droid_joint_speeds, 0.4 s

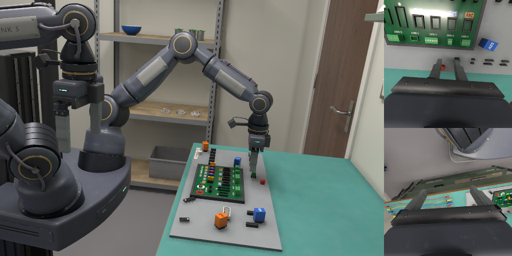R joints -35 -26 -11 116 -23 99 24, 219 -261 282, 0 0 -100, 0 100 0, 110. L joints -1 44 -3 75 -20 62 13, 567 243 64, 0 0 -100, -8 100 0, 31. Torso joints 501. Base. Camera 571 -862 526, -19 93 -30, 97 22 7

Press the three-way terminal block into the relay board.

[0.00, 0.00, 0.00, 0.00, 0.00, 0.00, 0.00, 0.00, 0.11, 0.04, -0.01, -0.09, 0.01, 0.00, -0.13, 0.72, 0.000, 0.000, 0.000, 0.000]
